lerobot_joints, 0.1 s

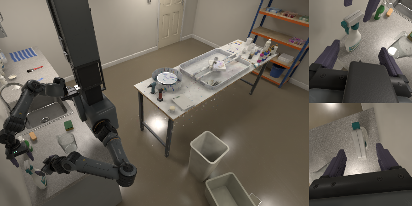R joints 132 -1 -117 75 -59 48 -90, 519 75 283, 2 21 -98, 99 -10 0, 70. L joints 140 82 -119 135 -42 19 100, 430 185 296, 41 -71 -58, -87 -50 0, 94. Torso joints 494. Base. Camera 285 1003 1324, -47 -56 -68, -78 63 2
{"right_j1.pos": 131.6, "right_j2.pos": -1.1, "right_j3.pos": -116.6, "right_j4.pos": 74.7, "right_j5.pos": -58.9, "right_j6.pos": 48.4, "right_j7.pos": -89.5, "right_grip.pos": 74, "left_j1.pos": 139.9, "left_j2.pos": 81.5, "left_j3.pos": -118.6, "left_j4.pos": 134.6, "left_j5.pos": -42.3, "left_j6.pos": 19.4, "left_j7.pos": 100.1, "left_grip.pos": 100, "t1.pos": 493.8, "forward.pos": 0.0, "left.pos": 0.0, "turn_left.pos": 0.0}

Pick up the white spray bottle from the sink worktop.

{"right_j1.pos": 129.7, "right_j2.pos": -1.1, "right_j3.pos": -116.5, "right_j4.pos": 75.7, "right_j5.pos": -57.9, "right_j6.pos": 46.1, "right_j7.pos": -88.9, "right_grip.pos": 74, "left_j1.pos": 139.9, "left_j2.pos": 81.5, "left_j3.pos": -118.6, "left_j4.pos": 134.5, "left_j5.pos": -42.3, "left_j6.pos": 19.4, "left_j7.pos": 100.1, "left_grip.pos": 100, "t1.pos": 493.8, "forward.pos": 0.0, "left.pos": 0.0, "turn_left.pos": 0.0}
